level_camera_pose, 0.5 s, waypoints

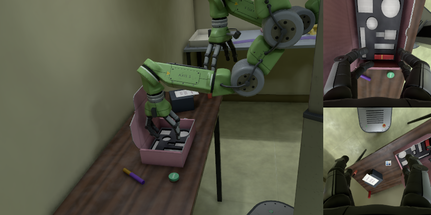R 195 385 1136, 0 100 0, -72 0 -69, 126, tips 18 -74 147, 18 74 147, -18 74 147, -18 -74 147. L -64 566 946, 4 99 10, 96 -1 -29, 65, tips 18 54 147, 18 -27 146, -18 -15 144, -18 65 147. Base. Camera 673, -5 44 90, 99 12 0
R549596534500600500428500431126t500500500i500500500m500500500r500500500 L484641487504599510596499471065t500500500i500500500m500500500r500500500 B500500500

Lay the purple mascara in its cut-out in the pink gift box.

L484641487504599510596499471048i500519495m500517493r500492500
